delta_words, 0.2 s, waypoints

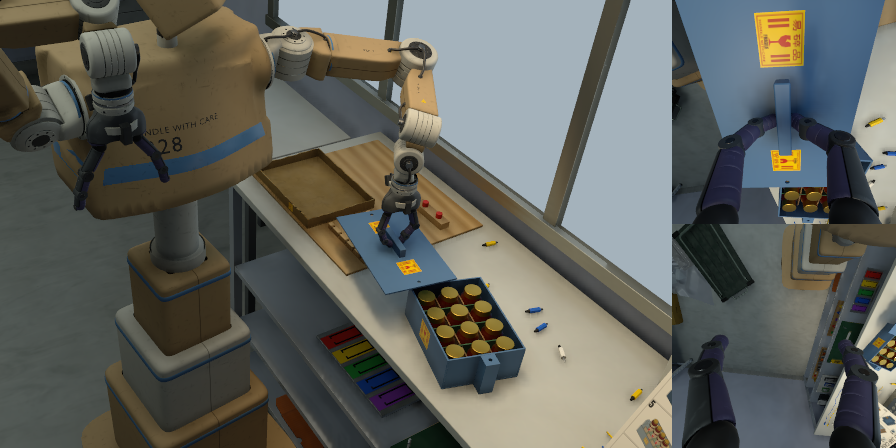R -296 712 1027, 0 100 0, 79 0 62, 126, tips 0 -74 146, 0 74 147. L 217 1084 1410, -1 100 0, 93 1 36, 9, tips 0 13 145, 0 -13 146. Base. Camera 1222, 4 59 80, 100 -7 0

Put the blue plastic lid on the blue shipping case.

R left 2 up 1 away 2 L left 1 up 1 away 1 tipaway 0 close 9t500477487i500536478 B538500479
